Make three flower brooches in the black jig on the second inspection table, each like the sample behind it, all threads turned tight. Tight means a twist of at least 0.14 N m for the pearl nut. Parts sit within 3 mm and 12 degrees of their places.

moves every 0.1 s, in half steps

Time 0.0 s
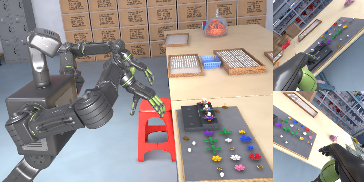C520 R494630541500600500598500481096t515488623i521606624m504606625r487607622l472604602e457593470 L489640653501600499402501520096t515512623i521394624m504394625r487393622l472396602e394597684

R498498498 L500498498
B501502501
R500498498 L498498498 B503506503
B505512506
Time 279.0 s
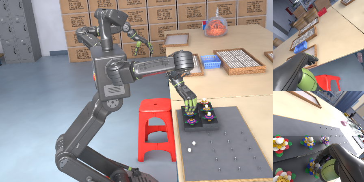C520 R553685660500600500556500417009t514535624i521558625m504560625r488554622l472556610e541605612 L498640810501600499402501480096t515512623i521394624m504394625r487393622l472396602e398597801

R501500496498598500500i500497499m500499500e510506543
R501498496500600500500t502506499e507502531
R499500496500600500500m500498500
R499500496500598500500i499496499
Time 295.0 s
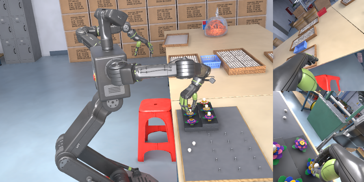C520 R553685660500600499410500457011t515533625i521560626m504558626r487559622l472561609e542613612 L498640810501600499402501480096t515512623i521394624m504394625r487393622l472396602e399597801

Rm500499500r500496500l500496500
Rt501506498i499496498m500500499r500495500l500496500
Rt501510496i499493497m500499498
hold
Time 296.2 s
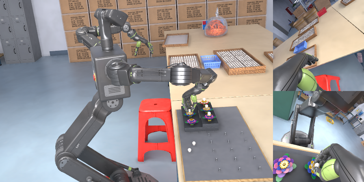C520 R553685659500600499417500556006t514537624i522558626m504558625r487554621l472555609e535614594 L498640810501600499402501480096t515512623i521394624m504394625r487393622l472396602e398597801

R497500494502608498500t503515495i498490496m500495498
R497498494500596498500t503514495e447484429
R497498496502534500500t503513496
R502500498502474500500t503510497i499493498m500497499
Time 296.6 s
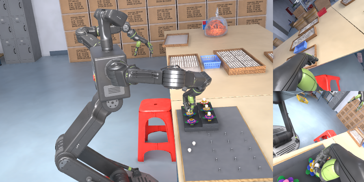C520 R552685659500600500449500586007t515536624i521558625m504557625r487554621l472555609e526612581 L498639810501600499402501480096t515512623i521394624m504394625r487393622l472396602e399597801

R502500500500468500500t501504499i500498499m500499500
Rt499500500i501501500m500502501r500501500l500501500
R500500498500498500500t499497500i501503500m500504500r500504500l500504500
Rt499495500i500504500m500506500r500506500l500506500
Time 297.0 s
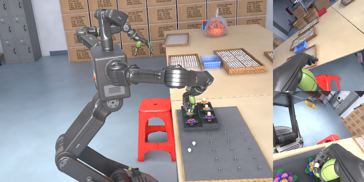C520 R553685659500600500440500580011t515534624i522561626m504560625r487556621l472557609e529613584 L498640810501600499402501480096t515512623i521394624m504394625r487393622l472396602e399597801

Rt499492500i499507500m500509500r500508500l498511500
R500498498t500494500i499505500r500509500l499510500
Rm500503500r500508500l501507500
hold
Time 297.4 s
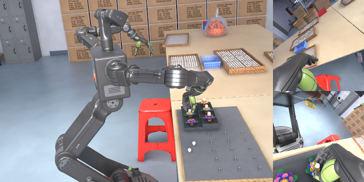C520 R552685659500600500440500580024t514527624i521567626m504567625r487566621l472568609e529613584 L498640810501600499402501480096t515512623i521394624m504394625r487393622l472396602e399597801

Rl501501500
R500498498500494500500
R502500500500462500500
R502500502500428500500
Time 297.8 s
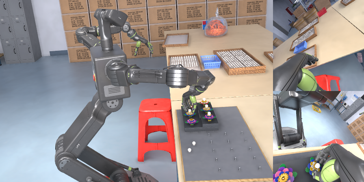C520 R553685659500600500426500567025t514527624i521567626m504566625r487567621l472569609e530613587 L498639810501600499402501480096t515512623i521394624m504394625r487393622l472396602e399597801

R502500502500412500500
R502498502498408500500
R500498502498410500500e533492574
R498500502500410500500
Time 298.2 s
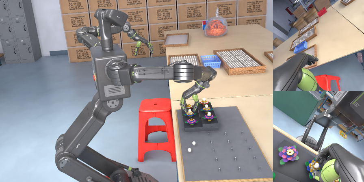C520 R553685659500600500400500504025t514527624i521567626m504566625r487567621l472569609e539614602 L498640810501600499402501480096t515512623i521394624m504394625r487393622l472396602e399597801

R500498500500410500500
R500498500498416500500
R500498500498446500500
hold
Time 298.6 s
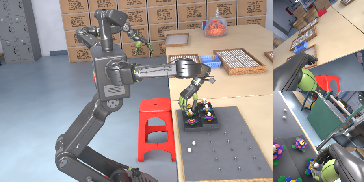C520 R553685660500600500410500456025t514527624i521567626m504566625r487567621l472569609e542613612 L498640810501600499402501480096t515512623i521394624m504394625r487393622l472396602e399597801

hold
R498500498
Rt500505500i500494499m500495500r500495500l500495500
Rt501510500i500494500m500490500r500490500
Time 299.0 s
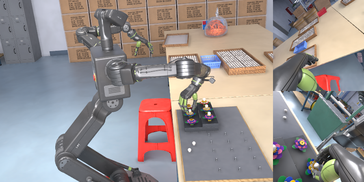C520 R553685660500600500410500457019t515529624i521564625m504564625r487565621l472566609e542613612 L498640810501600499402501480096t515512623i521394624m504394625r487393622l472396602e399597801

R498500498t500507500m500495500r500493500l500495500
Ri500496500m500495500r500495500l500495500
Rt500502499i500498499m500499500r500495500l500493500
Rt501511496i500493498m500497499
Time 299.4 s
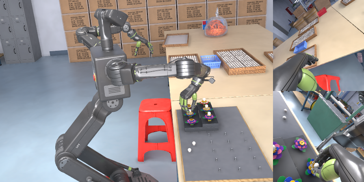C520 R553685660500600500410500457010t515534624i521561625m504558625r487556622l472559609e542613612 L498640810501600499402501480096t515512623i521394624m504394625r487393622l472396602e399597801

Rt503520492i499490496m501496497
Rt503522491i499488495m501495497
Rt503520492i499487495l500499500
Ri500486495m500495498
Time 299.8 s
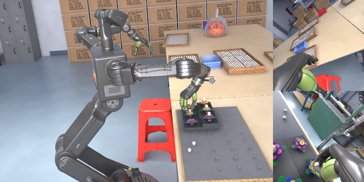C520 R553685660500600500410500457006t515538623i521561625m504557624r487555621l472557609e542613612 L498640810501600499402501480096t515512623i521394624m504394625r487393622l472396602e399597801

R500498498500506500500t502511496i500489496m500497499
R499498496500544500500
R499498496502586500500i499489497
R499500494502604500500t502513496
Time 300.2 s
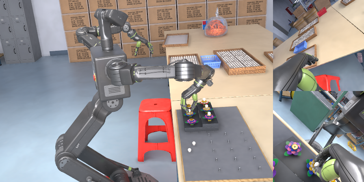C520 R553685660500600500400500498006t513538623i522560625m504557624r487555621l472556609e541614607 L498640810501600499402501480096t515512623i521394624m504394625r487393622l472396602e399597801

R497500492500606500500t504515495i498488496m500496499e468500422
R497498494500608500500t506517494i498488495m500495498e462490421
R497500494500608500500t507519493i498487495m500494498
R497500494502608498500
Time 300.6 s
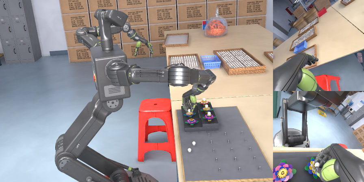C520 R553685659500600499430501571006t513538623i521560625m504557624r487555621l472556609e533613590 L498640810501600499402501480096t515512623i521394624m504394625r487393622l472396602e399597801

R495500495502596498500
R497498496502534500500
R500500498500476502500t506514495i500490496m501496498
R502500500500468500500t502505499i500496499m500499500
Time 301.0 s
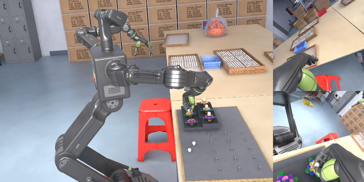C520 R552685659500600500442500582006t514537623i521561625m504556624r487555621l472556609e528613583 L498640810501600499402501480096t515512623i521394624m504394625r487393622l472396602e398597801

Rt499499500i500501500m500502501r500501500l500501500
Rt498497500i499503500m500504501r500504500l500504500
Rt499495499i499504499m500506500r500506500l500506500
Rt501492500i500506499m500509500r500511500l500508500
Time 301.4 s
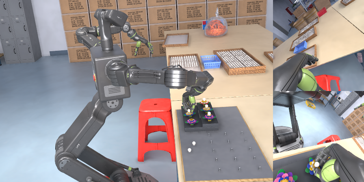C520 R552685659500600500440500580014t513534623i521565625m504561624r487559621l472561609e529613584 L498640810501600499402501480096t515512623i521394624m504394625r487393622l472396602e399597801

Rt502493501i500506500m500510501l500508500
Ri500501500m500505500l500507500
R500500500500494500500m500501501
R500500500500462500500m500499500
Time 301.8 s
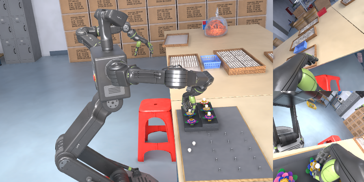C520 R552685659500600500436500577025t514528624i521567625m504567625r487567621l472569609e529613584 L498640810501600499402501480096t515512623i521394624m504394625r487393622l472396602e399597801

R502498500500428500500
R502498502500412500500
R502500502498410500500
R500500502498410500500e536494578
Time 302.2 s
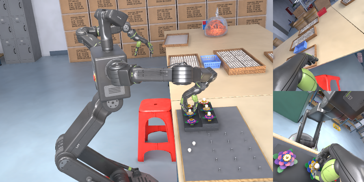C520 R553685659500600500402500522024t515527624i521567625m504567625r487567621l472569609e537615597 L498640810501600499402501480096t515512623i521394624m504394625r487393622l472396602e399597801

R498498502498408502500
R500498500500408500500
R500498500500416500500
R498498500498448500500
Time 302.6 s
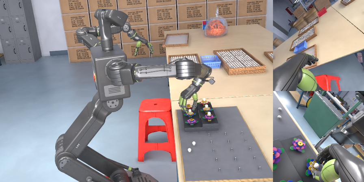C520 R553685660500600500409500459024t515527624i521567625m504567625r487567621l472569609e542613611 L498640810501600499402501480096t515512623i521394624m504394625r487393622l472396602e399597801

hold
R500500498500498500500
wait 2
R500498498
Rt500505500i500496500m500494500r500494500l500495500
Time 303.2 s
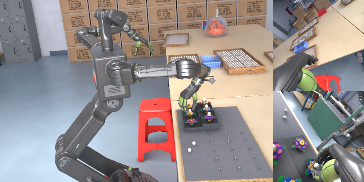C520 R553685660500600500410500456024t515527624i521567625m504567625r487567621l472569609e542613612 L498640810501600499402501480096t515512623i521394624m504394625r487393622l472396602e399597801

Rt500510500i500490500m500490500r500490500
Rt500501500i500496501m500498500r500496500
Rt501507498i500497499m500499499r500496500l500495500
R500498498t502515495i500494498m500498499r500497500l500494500
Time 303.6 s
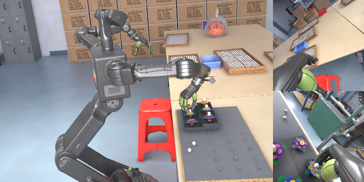C520 R553685660500600500410500456013t515533624i521561625m504561625r487560622l472563609e542613612 L498640810501600499402501480096t515512623i521394624m504394625r487393622l472396602e399597801

Rm500495499r500497500
Rt501508498i500494498m500497499r500498500
Rt501507498i499491497
R500500498500508500500t501510497i499490497m501498499
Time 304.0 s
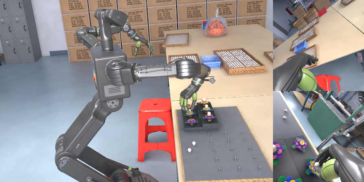C520 R553685660500600500410500457007t515538623i521561625m504559624r487556622l472558609e542613612 L498640810501600499402501480096t515512623i521394624m504394625r487393622l472396602e399597801

R499500496500546500500t502513495i499490496m501497499
R499498494502586498500
R499498494502602498500t503515495i499489496m500496499r500499500l500499500e478502433
R497500494500606500500
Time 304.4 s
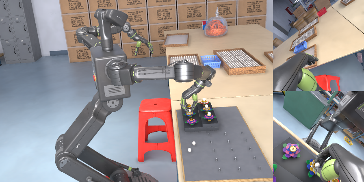C520 R553685659501600500400501509007t511538623i521560624m504560625r487556622l472558609e539614603 L498640810501600499402501480096t515512623i521394624m504394625r487393622l472396602e399597801

R497500494500606500500t508517494m500493498
R497498494502608500500t509520492i499489496m500493497
R497498494502608500500t508521492i499488496e445488415
R495498497502594500500
